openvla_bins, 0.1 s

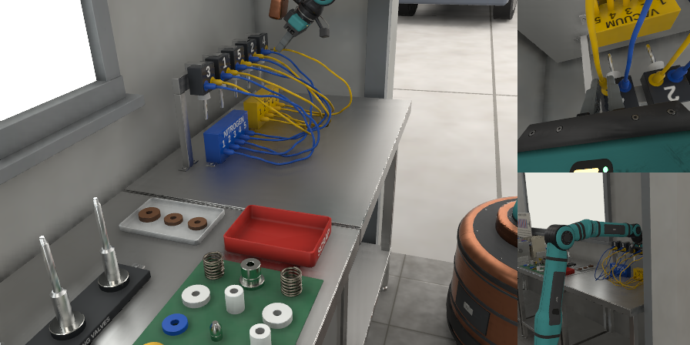R 70 -397 1567, -55 61 56, -38 42 -83, 13. Camera 1349, -6 -90 -44

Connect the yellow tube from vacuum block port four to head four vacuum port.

126 129 129 129 127 131 0
